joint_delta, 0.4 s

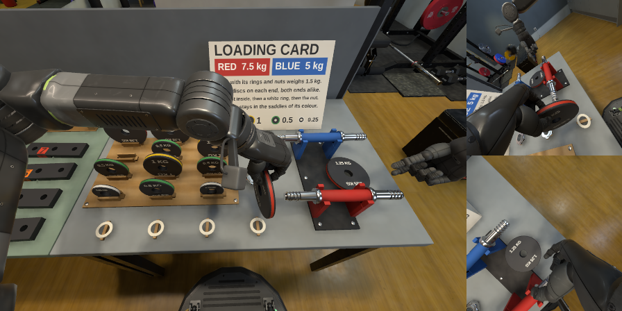R joints 104 96 -96 107 102 -81 93, 366 -427 929, 4 77 -64, 21 -63 -75, 44, tips 15 6 124, 15 87 126, 7 43 74, -10 40 66, -21 39 59. L joints 101 22 -88 120 85 -56 21, 325 -81 966, 0 0 -100, -16 99 0, 1, tips 15 -36 124, 16 -58 125, 7 -46 63, -10 -43 56, -22 -42 51. Torso joints 242. Base. Head -2 47. Camera 114 -5 1323, 62 -2 -79, -3 -100 0

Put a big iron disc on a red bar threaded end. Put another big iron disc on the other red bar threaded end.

R490300465593264373840499t500501500i500499500m500500500r500500499l500500500 L503500504500506498499499t504471487i506528486m500501500r500501500l501500500 B500500500
